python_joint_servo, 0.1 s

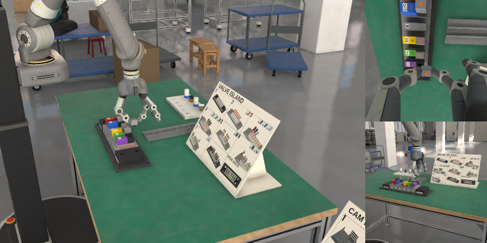R joints 53 31 -3 118 -7 37 -61, 326 -386 150, -1 1 -100, 99 -11 -1, 19, tips 0 -22 175, 30 95 176, 0 20 177, -30 95 176. Torso joints 865. Base. Camera -183 -1741 809, 43 80 -42, 88 -47 0
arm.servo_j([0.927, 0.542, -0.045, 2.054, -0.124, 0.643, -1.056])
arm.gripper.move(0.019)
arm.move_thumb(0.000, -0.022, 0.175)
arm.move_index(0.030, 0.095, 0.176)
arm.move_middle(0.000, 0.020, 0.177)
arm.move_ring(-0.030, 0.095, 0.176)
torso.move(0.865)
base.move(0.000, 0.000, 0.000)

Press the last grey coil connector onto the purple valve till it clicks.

arm.servo_j([0.961, 0.576, -0.047, 2.069, -0.111, 0.584, -1.073])
arm.gripper.move(0.004)
arm.move_thumb(0.000, 0.006, 0.161)
arm.move_middle(0.000, -0.022, 0.154)
